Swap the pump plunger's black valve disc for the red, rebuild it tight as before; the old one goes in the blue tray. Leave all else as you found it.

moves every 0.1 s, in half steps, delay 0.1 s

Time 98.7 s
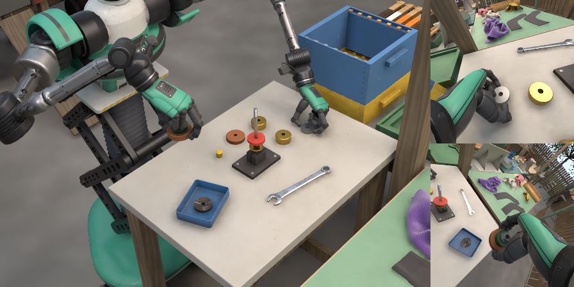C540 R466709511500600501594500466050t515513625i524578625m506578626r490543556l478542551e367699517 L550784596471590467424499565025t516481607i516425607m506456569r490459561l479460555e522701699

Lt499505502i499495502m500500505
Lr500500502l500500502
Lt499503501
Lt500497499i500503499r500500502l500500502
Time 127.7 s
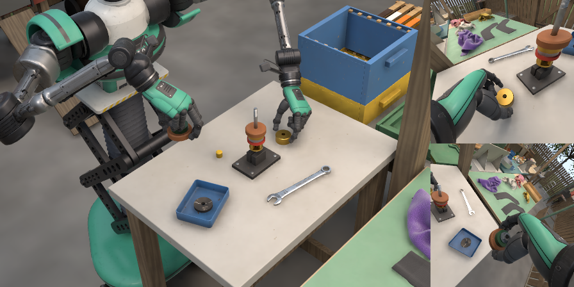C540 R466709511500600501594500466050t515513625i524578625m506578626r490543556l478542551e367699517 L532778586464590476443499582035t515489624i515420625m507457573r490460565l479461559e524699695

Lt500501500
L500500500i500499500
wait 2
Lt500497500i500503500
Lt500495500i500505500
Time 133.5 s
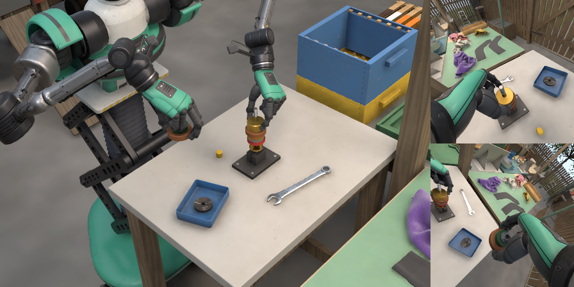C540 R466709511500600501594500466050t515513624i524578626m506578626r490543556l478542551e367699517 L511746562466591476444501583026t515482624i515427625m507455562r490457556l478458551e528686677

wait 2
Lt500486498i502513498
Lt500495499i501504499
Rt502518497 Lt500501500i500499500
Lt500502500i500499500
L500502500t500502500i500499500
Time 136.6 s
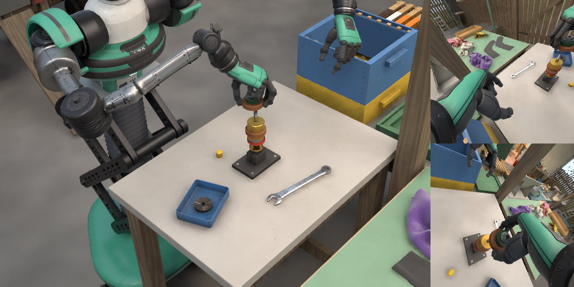C540 R510728561502600502600498497050t516513624i524578625m506578626r490543556l478542551e411705525 L565729603459590486467500594038t515490624i515417625m507456574r490460566l479461560e523691696

R499520501
R499508499
hold
hold
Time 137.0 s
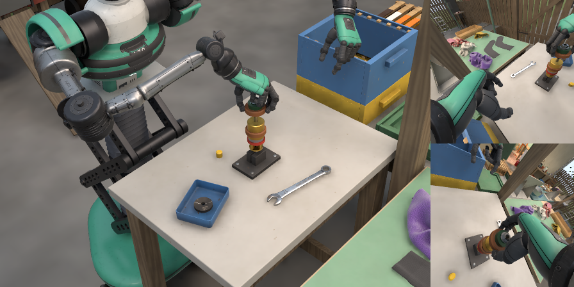C540 R511733562503600502600498498050t516513624i524578625m506578626r490543556l478542551e412707525 L565730603459590486467500594038t515490624i515417625m507456574r490460566l479461560e523692696

R499498501
hold
hold
R500502500500500497500t500519497
R500504500499500496500
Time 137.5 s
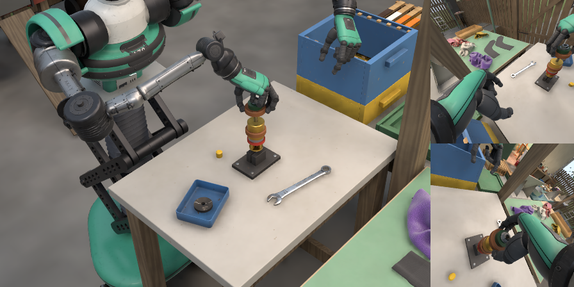C540 R511733562503600502600497498050t516513624i524578625m506578626r490543556l478542551e411707525 L565730603459590486467500594038t515490624i515417625m507456574r490460566l479461560e523692696

R497508500
R499510499
R500508500
R500504500
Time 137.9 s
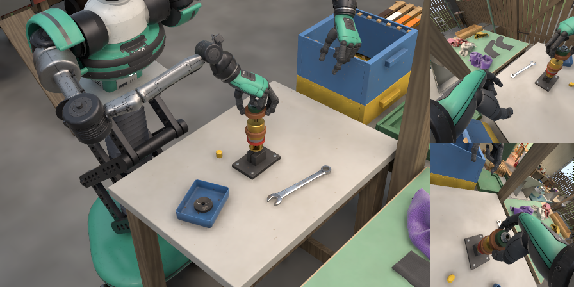C540 R511735562505600502600496498050t516513624i524578626m506578626r490543556l478542551e410709525 L565730603459590486467500594038t515490624i515417625m507456574r490460566l479461560e523692696

hold
hold
hold
R499508501
R499518501
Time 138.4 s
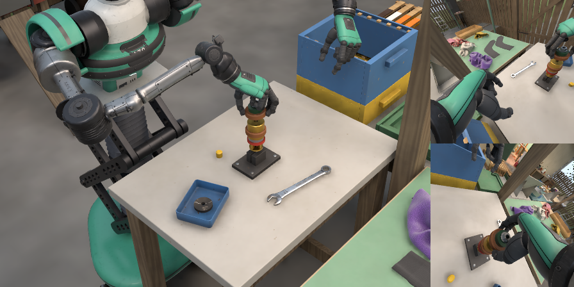C540 R511735562505600502600496498050t516513624i524578625m506578626r490543556l478542551e410709525 L565730603459590486467500594038t515490624i515417625m507456574r490460566l479461560e523692696

R500522500
R499522499
R499522499
R499520501
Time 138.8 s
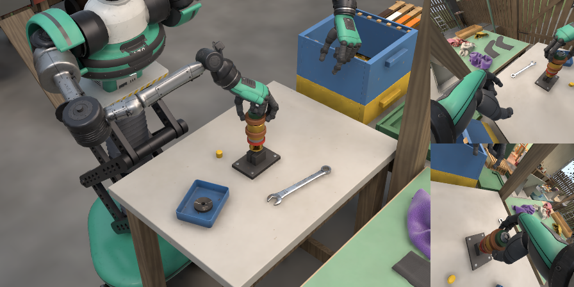C540 R511740562504600502600496498050t516513624i524578625m506578626r490543556l478542551e410711525 L565730603459590486467500594038t515490624i515417625m507456574r490460566l479461560e523692696

R500520500t499518498m501490498
R500516500
R500510500
hold
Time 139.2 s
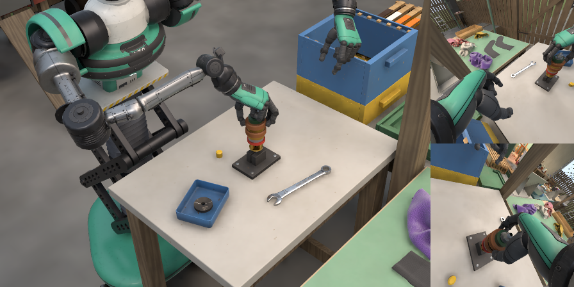C540 R511744562505600502600496498050t515512624i524577626m507578626r490543556l478542551e409713525 L565730603459590486467500594038t515490624i515417625m507456574r490460566l479461560e523692696

hold
R499504499
hold
hold
Rt501514498i499494499m500493498 Lt500498500i500503500
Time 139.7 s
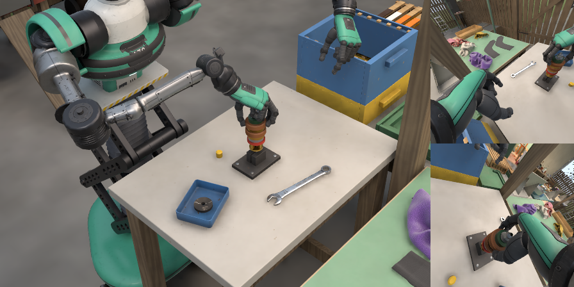C540 R511744562504600501600496498050t514513624i524577626m507578626r490543556l478542551e409713525 L565730603459590486467500594038t515490624i515417625m507456574r490460566l479461560e523692696

Rt500505500i500498500m500497500 Lt500492500i500509500
Rt500499500i500501500m500501500 Lt500488500i500512500
Rt500499500i500501500m500501500 Lt500489500i500512500
Rt500498500i500502500m500502500 Lt500490500i500505500
Rt500498500i500502500m500502500 Lt500496500i500505500
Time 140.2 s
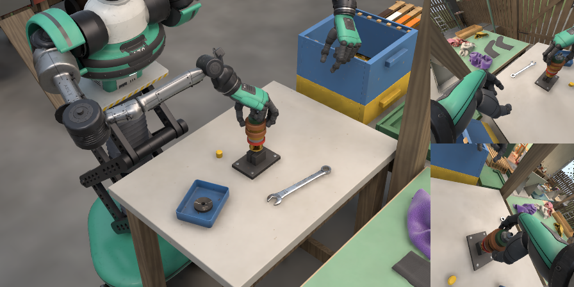C540 R511745562504600501600496498053t515511624i524579626m507579626r490543556l478542551e409713525 L565730603459590486467500594023t515480625i515428625m507456574r490460566l479461560e523692696

Rt500495500i500507500m500507500r500499501l500499501 L500498500t500497500i500504500
Rt500493500i500509500m500509499r500499502l500500503 Lt500500499i500502500
Rt500495500r500498506l500499504 Lt500493498i501507498m500500499r500500499l500500499
Rt500498500r500499504l501497504 Lt500499500i500501500m499500500r499500500l501500500
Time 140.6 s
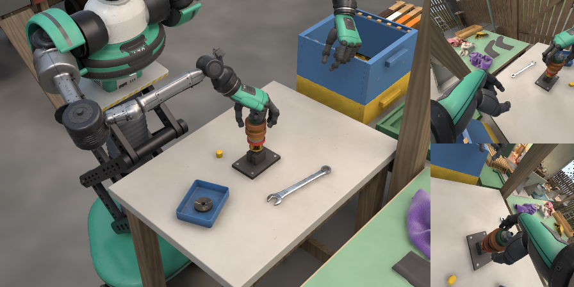C540 R511745562504600502600496498064t515507624i524585626m507586626r490542557l478541552e409713525 L565729603459590486467500594015t515475624i515433625m507456574r490460566l479461560e523692696

Rr500498507l501498505 Lt500494499i501507499m500500499r500500499l500500499
Rr500499505 Lt501490498i502510498m500500497r500500497l501500497
R500494500 Lt500501501i500498501m500500501r500500501l500500501
R499470501r500500502l501500502 Li499494501m500500501l500500501
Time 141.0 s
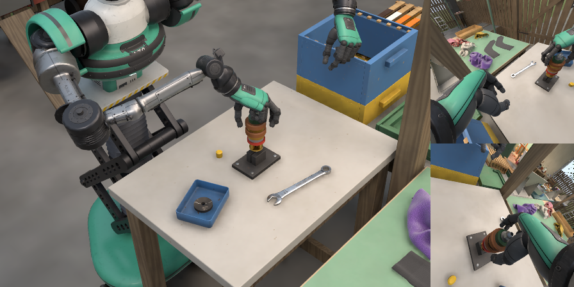C540 R511745562504600502600496498070t514504624i524589626m507589625r490540564l478539558e409713525 L565729603459590486467500594006t516469623i516439624m507456573r490460565l479461558e523691696

R499440501 L494500497501498499500r500500502
R499416499 L472496480506484494500
R493408493 L445494461511466492500
R470426470500506500500 L423490444516454490500
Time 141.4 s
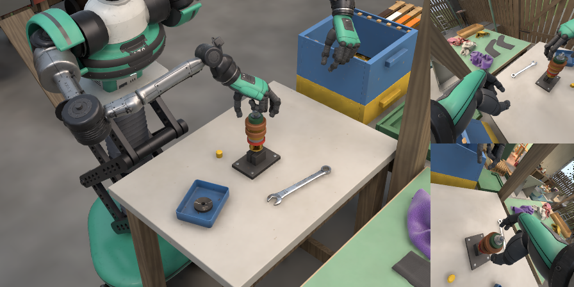C540 R511734562505600501600495498070t514504624i524589626m507589625r490540566l479539560e410708524 L563730602461591486462498593012t515473625i515434625m507456574r490460566l478461559e523691698

R449452443500512503500 L411488433517446489500
R438468429500512503500 L406486427517444486500e509466472
R435474423500512503500 L409486427517444486500e516444442
R434474425501514501500 L411488430516442487500
